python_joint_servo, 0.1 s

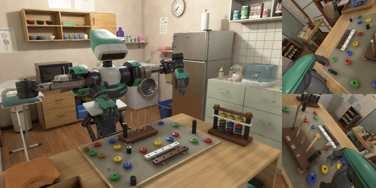R joints 108 80 -90 142 73 -64 42, 405 -169 144, 1 0 -100, 90 43 1, 50, tips 15 14 124, 23 79 125, 6 79 126, -10 40 66, -21 39 60. L joints 113 80 -80 117 97 -73 10, 473 267 243, 0 0 -100, -87 49 0, 96, tips 15 12 123, 24 -105 124, 6 -106 125, -10 -40 67, -21 -39 59. Torso joints 207. Base. Camera 1298 -607 557, -78 56 -27, 59 81 -2
right.servo_j([1.884, 1.395, -1.573, 2.480, 1.276, -1.125, 0.727])
right.gripper.move(0.050)
right.move_thumb(0.015, 0.014, 0.124)
right.move_index(0.023, 0.079, 0.125)
right.move_middle(0.006, 0.079, 0.126)
right.move_ring(-0.010, 0.040, 0.066)
right.move_little(-0.021, 0.039, 0.060)
left.servo_j([1.970, 1.403, -1.400, 2.045, 1.692, -1.266, 0.169])
left.gripper.move(0.096)
left.move_thumb(0.015, 0.012, 0.123)
left.move_index(0.024, -0.105, 0.124)
left.move_middle(0.006, -0.106, 0.125)
left.move_ring(-0.010, -0.040, 0.067)
left.move_little(-0.021, -0.039, 0.059)
torso.move(0.207)
base.move(0.000, 0.000, 0.000)

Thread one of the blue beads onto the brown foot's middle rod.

right.servo_j([1.756, 1.401, -1.650, 2.485, 1.086, -1.028, 0.773])
left.servo_j([1.971, 1.403, -1.399, 2.046, 1.691, -1.267, 0.170])
left.move_index(0.023, -0.106, 0.124)
